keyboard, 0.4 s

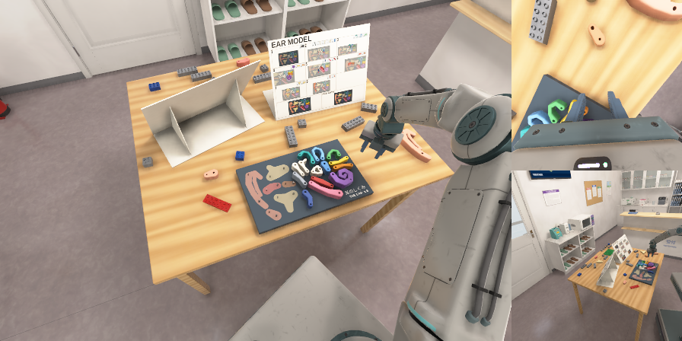R 399 702 515, 7 99 10, 83 -1 -55, 41. Base. Head 48 58. Camera 788, 0 85 53, 100 0 0

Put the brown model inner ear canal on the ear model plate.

> d56 f8 w67 i3 q31 l1
